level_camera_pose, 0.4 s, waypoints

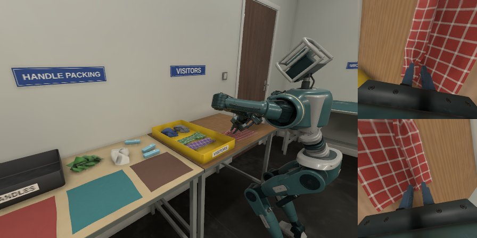R 551 467 1256, -42 82 38, -40 -55 74, 21. L 407 471 1156, -19 82 54, 54 54 -64, 19. Base. Camera 1287, -1 30 95, 100 2 0
R638617564458582538460445574021 L602618539481582554554554436019 B500500500

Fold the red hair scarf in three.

R646612552482598504445487582025 L605612522505599516556510418025
